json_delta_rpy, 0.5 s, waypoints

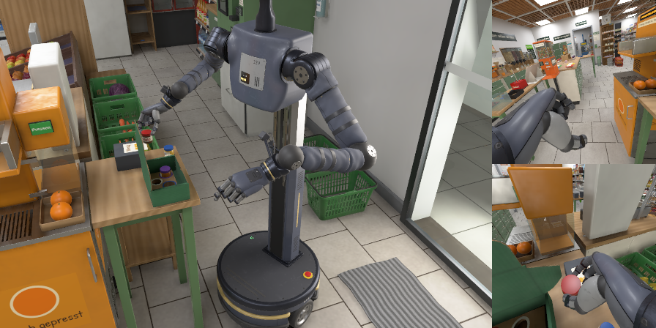R 363 -378 173, 54 27 -80, 46 -89 1, 23, tips 15 20 124, 15 72 125, 7 45 62, -10 42 56, -22 42 51. L 518 281 263, 26 -51 -82, -94 5 -33, 37, tips 15 -11 125, 15 -83 125, 6 -44 75, -10 -40 67, -22 -39 60. Base. Camera 1190 1035 1017, -60 -60 -54, -70 71 -1

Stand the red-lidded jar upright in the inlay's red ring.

{"right": {"position": {"x": 75.6, "y": 172.8, "z": -46.4}, "rotation": {"roll": 0.5, "pitch": 0.1, "yaw": -4.1}, "grip": 0.08, "thumb": {"thumb_x": 1.2, "thumb_y": 16.7, "thumb_z": -3.8}, "index": {"index_x": 2.1, "index_y": -16.7, "index_z": -4.0}, "middle": {"middle_x": 0.0, "middle_y": 0.1, "middle_z": 0.0}, "ring": {"ring_x": -0.5, "ring_y": -0.6, "ring_z": 0.6}, "little": {"little_x": 0.7, "little_y": -0.8, "little_z": 0.4}}, "left": {"position": {"x": 1.1, "y": 0.0, "z": -1.1}, "rotation": {"roll": 0.0, "pitch": 0.1, "yaw": 0.0}, "thumb": {"thumb_x": 0.1, "thumb_y": 0.4, "thumb_z": 0.0}, "index": {"index_x": 0.2, "index_y": -0.2, "index_z": -0.1}, "middle": {"middle_x": 0.0, "middle_y": 0.0, "middle_z": 0.1}, "ring": {"ring_x": -0.1, "ring_y": -0.5, "ring_z": -0.6}, "little": {"little_x": 0.6, "little_y": -0.8, "little_z": -0.6}}}
